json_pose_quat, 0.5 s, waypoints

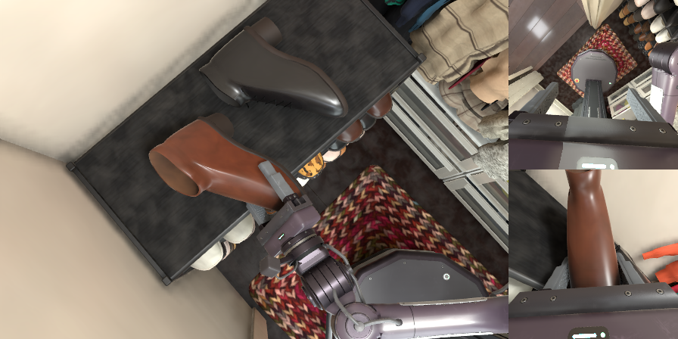R 515 -368 1001, 60 -77 -22, -41 -52 75, 66. L 295 34 1170, 0 0 -100, 0 -100 0, 110. Camera 508 -280 1912, 1 -12 -99, -100 -7 -1
{"right": {"position": [0.515, -0.368, 1.001], "rotation": [0.487, 0.780, -0.017, 0.393], "gripper": 0.066}, "left": {"position": [0.295, 0.034, 1.170], "rotation": [0.001, -1.000, 0.000, 0.002], "gripper": 0.110}}

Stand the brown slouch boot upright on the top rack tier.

{"right": {"position": [0.562, -0.403, 0.998], "rotation": [0.349, 0.773, -0.169, 0.501], "gripper": 0.057}, "left": {"position": [0.295, 0.035, 1.170]}}
